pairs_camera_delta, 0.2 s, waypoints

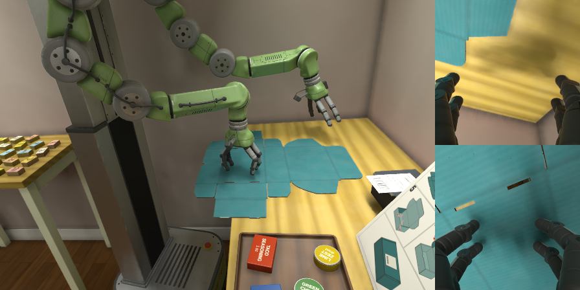R 84 76 943, 10 89 44, -89 -11 44, 75, tips 18 -46 146, 18 45 146, -18 46 146, -18 -45 147. L 434 -117 1103, 43 82 37, -13 -35 93, 126, tips 19 74 147, 18 -74 147, -18 -74 147, -18 74 147. Base. Camera 521, -10 -89 -44

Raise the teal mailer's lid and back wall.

R: position x=-2 y=+8 z=+6 rotation rx=-0.1 ry=-0.9 rz=-0.4 grip=+1 thumb thumb_x=+0 thumb_y=+0 thumb_z=+0 index index_x=+0 index_y=+0 index_z=+1 middle middle_x=+0 middle_y=+0 middle_z=+1 ring ring_x=+0 ring_y=+0 ring_z=+1 | L: position x=-2 y=-6 z=-5 rotation rx=+0.0 ry=+0.0 rz=-0.3 thumb thumb_x=+0 thumb_y=+0 thumb_z=+0 | base forward=+0 left=+0 turn_left=+0.0
